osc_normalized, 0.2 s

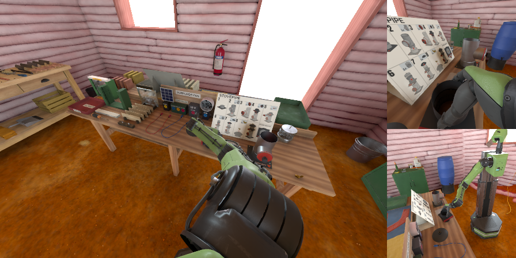R 368 -667 100, 19 -47 -86, -92 -39 1, 95, tips 15 -8 124, 21 104 125, 4 102 126, -13 98 121. Base. Head -55 42. Camera 98 -69 724, 43 -61 -66, -82 -58 0

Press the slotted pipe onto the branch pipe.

[0.003, 0.002, 0.122, -0.017, 0.007, -0.049, -0.68, 0.000, 0.000, 0.000, 0.000, 0.000, 0.000, 0.000, 0.000, 0.000, 0.000, 0.000, 0.000, 0.000, 0.000, 0.000, 0.000, 0.000]
